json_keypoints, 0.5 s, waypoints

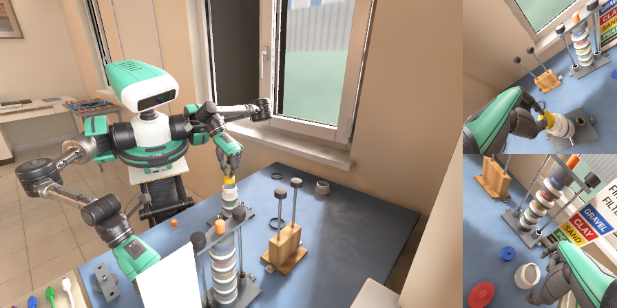R 703 -85 70, 0 0 -100, 81 59 0, 49, tips 15 3 124, 14 91 125, 6 44 74, -10 40 66, -22 39 60. L 489 205 201, 0 -2 -100, -89 -46 0, 0, tips 15 -36 124, 16 -58 125, 7 -46 62, -10 -43 56, -22 -42 51. Base. Camera 1146 -37 583, -85 33 -41, 38 92 -5
{"right": {"points": [702.2, -84.5, 190.2, 674.8, -105.1, 70.1, 730.6, -64.3, 70.3], "thumb": [14.8, 3.0, 124.4], "index": [14.5, 90.6, 125.4], "middle": [6.1, 43.5, 73.8], "ring": [-9.6, 40.1, 65.8], "little": [-21.7, 38.6, 59.7]}, "left": {"points": [488.1, 206.9, 320.5, 479.5, 200.2, 200.6, 497.6, 209.7, 200.5], "thumb": [15.1, -36.3, 124.1], "index": [16.2, -58.0, 125.3], "middle": [6.6, -45.5, 62.3], "ring": [-10.0, -43.1, 55.5], "little": [-21.9, -41.6, 50.9]}, "base": [0.0, 0.0, 0.000]}

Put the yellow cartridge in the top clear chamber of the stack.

{"right": {"points": [702.1, -84.5, 190.1, 674.5, -105.1, 70.0, 730.7, -64.1, 70.2], "thumb": [14.8, 2.9, 124.4], "index": [14.5, 90.8, 125.4], "middle": [6.1, 43.5, 73.2], "ring": [-9.6, 40.0, 65.8], "little": [-21.5, 38.6, 59.7]}, "left": {"points": [487.8, 206.2, 297.1, 478.5, 199.3, 177.3, 496.3, 208.4, 177.0], "thumb": [16.2, -45.9, 121.3], "index": [17.8, -49.0, 122.2], "middle": [6.6, -45.5, 62.2], "ring": [-10.1, -43.4, 55.3], "little": [-21.5, -41.6, 50.9]}}
